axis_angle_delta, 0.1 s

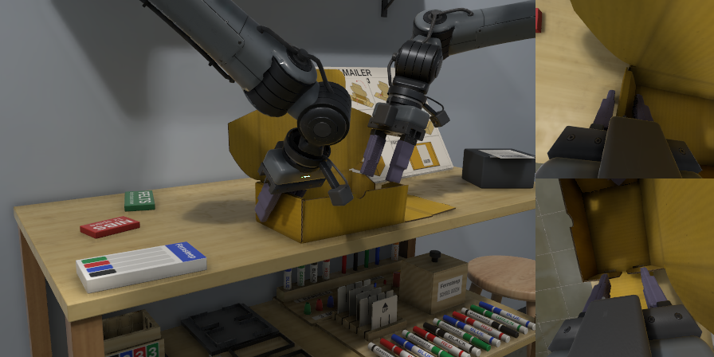R 324 -121 76, 3 35 -94, 100 -1 3, 55. L 349 93 32, 61 -1 -79, 0 -100 1, 35. Base. Camera -326 535 254, 83 -52 -21, -54 -84 0

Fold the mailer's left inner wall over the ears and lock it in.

right position: -0.2 0.1 -0.4; rotation: -0.77 -0.55 0.33 0.5; gripper: 5.5
left position: 0.0 0.5 -0.2; rotation: 0.92 0.33 0.19 0.5; gripper: 0.2
